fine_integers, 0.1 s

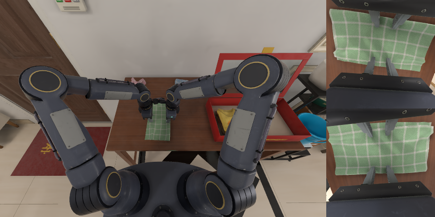R 426 -28 19, 0 12 -99, 100 0 0, 32. L 430 73 19, 1 -12 -99, -100 -1 -1, 31. Base. Head 0 54. Camera 46 0 650, 58 0 -81, 0 -100 0
42624,-2818,1919,-21541,-21635,-1388,3184,42997,7324,1893,21687,-21525,1391,3135,0,0,0,11,9479

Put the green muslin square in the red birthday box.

42604,-2797,1758,-21539,-21634,-1389,3184,42978,7245,1629,21685,-21524,1383,3135,3,12,0,25,9485
